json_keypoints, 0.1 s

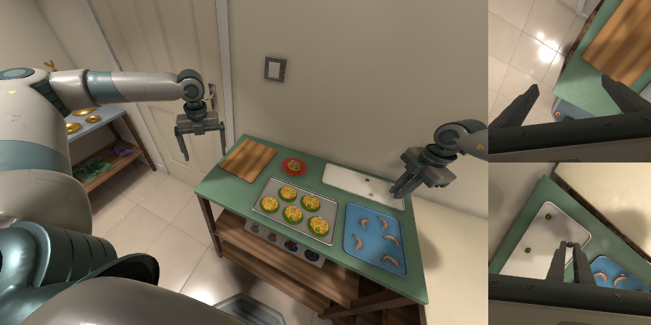R 684 -321 50, 0 0 -100, -90 -43 0, 14. L 517 367 123, 0 0 -100, 57 -82 0, 128. Base. Camera 130 33 577, 64 29 -71, 41 -91 0
{"right": {"points": [683.8, -321.2, 169.7, 699.4, -314.1, 49.7, 668.5, -328.9, 49.7]}, "left": {"points": [517.7, 367.1, 242.5, 559.7, 306.4, 122.5, 474.9, 427.3, 122.5]}, "base": [0.0, 0.0, 0.000]}

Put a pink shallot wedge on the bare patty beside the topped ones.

{"right": {"points": [666.0, -258.2, 177.8, 682.5, -258.2, 57.8, 649.3, -258.9, 57.8]}, "left": {"points": [517.8, 367.5, 242.3, 559.9, 306.6, 122.4, 475.0, 427.5, 122.2]}, "base": [0.0, -0.1, 0.000]}
